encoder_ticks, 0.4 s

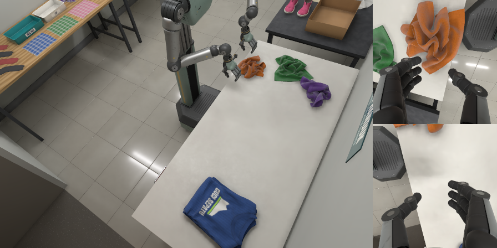R joints -4 19 -40 120 33 -95 11, 405 -120 949, 24 0 -97, 97 -1 24, 56, tips 0 -38 145, 23 35 147, 0 36 147, -23 36 146. L joints 40 45 -72 121 -83 -51 156, 381 184 944, 22 0 -97, -97 -1 -22, 56, tips 0 38 145, 23 -36 147, 0 -36 147, -23 -36 146. Torso joints 934. Base. Camera 939 -1198 2266, -39 38 -84, 83 54 -14
2005,2263,1595,3409,2418,969,2176,56,0,-38,145,23,35,147,0,36,147,-23,36,146,2505,2563,1230,3421,1099,1470,3818,56,0,38,145,23,-36,147,0,-36,147,-23,-36,146,934,0,0,2048

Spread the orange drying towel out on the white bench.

2002,2262,1599,3409,2419,970,2171,56,0,-38,145,23,36,147,0,36,147,-23,36,146,2506,2560,1229,3420,1095,1470,3821,56,0,38,145,23,-36,147,0,-36,147,-23,-36,146,934,-6,26,2051
